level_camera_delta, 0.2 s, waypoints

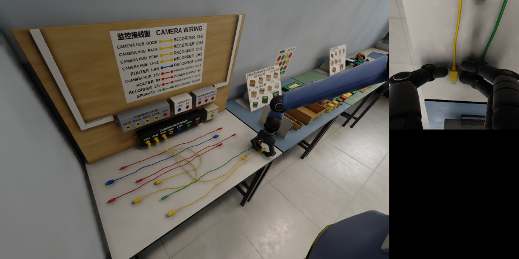R 470 817 713, 10 99 8, -59 0 81, 22, tips 0 -23 158, 15 21 160, -15 21 160. Base. Camera 822, 4 68 74, 100 -6 0

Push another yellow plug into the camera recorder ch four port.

R501502501499499500486t500506500i500491499m500492500 B500500500
